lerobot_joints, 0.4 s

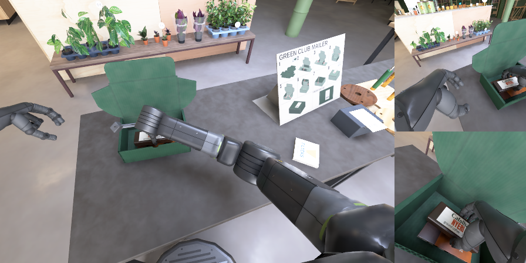R joints 55 0 -64 75 14 -80 59, 550 74 41, 1 0 -100, 100 4 1, 54, tips 16 11 125, 21 80 125, 4 79 126, -12 77 121, -28 76 109. L joints 63 77 -63 100 96 -45 28, 502 344 190, 1 -51 -86, -100 -3 1, 46, tips 15 -16 124, 24 -77 125, 7 -77 125, -10 -41 67, -22 -39 59. Torso joints 290. Base. Head -10 48. Camera 90 -11 596, 63 -12 -77, -17 -98 1
{"right_j1.pos": 54.6, "right_j2.pos": 0.0, "right_j3.pos": -63.7, "right_j4.pos": 74.7, "right_j5.pos": 13.8, "right_j6.pos": -80.0, "right_j7.pos": 59.1, "right_grip.pos": 56, "right_thumb_x.pos": 15.5, "right_thumb_y.pos": 10.6, "right_thumb_z.pos": 124.6, "right_index_x.pos": 20.7, "right_index_y.pos": 79.6, "right_index_z.pos": 125.4, "right_middle_x.pos": 4.0, "right_middle_y.pos": 78.6, "right_middle_z.pos": 126.0, "right_ring_x.pos": -11.9, "right_ring_y.pos": 76.9, "right_ring_z.pos": 121.3, "right_little_x.pos": -27.7, "right_little_y.pos": 76.2, "right_little_z.pos": 109.3, "left_j1.pos": 63.2, "left_j2.pos": 77.5, "left_j3.pos": -62.5, "left_j4.pos": 99.8, "left_j5.pos": 95.6, "left_j6.pos": -44.7, "left_j7.pos": 28.3, "left_grip.pos": 48, "left_thumb_x.pos": 14.9, "left_thumb_y.pos": -16.3, "left_thumb_z.pos": 124.2, "left_index_x.pos": 23.6, "left_index_y.pos": -77.2, "left_index_z.pos": 125.2, "left_middle_x.pos": 6.5, "left_middle_y.pos": -77.0, "left_middle_z.pos": 125.2, "left_ring_x.pos": -10.3, "left_ring_y.pos": -40.7, "left_ring_z.pos": 66.6, "left_little_x.pos": -21.5, "left_little_y.pos": -39.0, "left_little_z.pos": 59.1, "t1.pos": 290.4, "forward.pos": 0.0, "left.pos": 0.0, "turn_left.pos": 0.0, "pan.pos": -10.0, "tilt.pos": 48.0}

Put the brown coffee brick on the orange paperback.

{"right_j1.pos": 54.3, "right_j2.pos": -0.2, "right_j3.pos": -63.9, "right_j4.pos": 73.9, "right_j5.pos": 13.4, "right_j6.pos": -79.2, "right_j7.pos": 59.3, "right_grip.pos": 41, "right_thumb_x.pos": 15.4, "right_thumb_y.pos": 25.1, "right_thumb_z.pos": 123.4, "right_index_x.pos": 20.6, "right_index_y.pos": 71.8, "right_index_z.pos": 125.1, "right_middle_x.pos": 4.0, "right_middle_y.pos": 74.5, "right_middle_z.pos": 125.3, "right_ring_x.pos": -12.5, "right_ring_y.pos": 74.7, "right_ring_z.pos": 121.6, "right_little_x.pos": -27.6, "right_little_y.pos": 76.0, "right_little_z.pos": 109.3, "left_j1.pos": 63.2, "left_j2.pos": 77.5, "left_j3.pos": -62.5, "left_j4.pos": 99.7, "left_j5.pos": 95.6, "left_j6.pos": -44.7, "left_j7.pos": 28.2, "left_grip.pos": 48, "left_thumb_x.pos": 15.0, "left_thumb_y.pos": -16.7, "left_thumb_z.pos": 124.2, "left_index_x.pos": 23.6, "left_index_y.pos": -77.2, "left_index_z.pos": 125.2, "left_middle_x.pos": 6.5, "left_middle_y.pos": -77.0, "left_middle_z.pos": 125.2, "left_ring_x.pos": -10.3, "left_ring_y.pos": -40.8, "left_ring_z.pos": 66.3, "left_little_x.pos": -21.6, "left_little_y.pos": -39.1, "left_little_z.pos": 58.4, "t1.pos": 290.4, "forward.pos": 0.0, "left.pos": 0.0, "turn_left.pos": 0.0, "pan.pos": -10.0, "tilt.pos": 48.0}
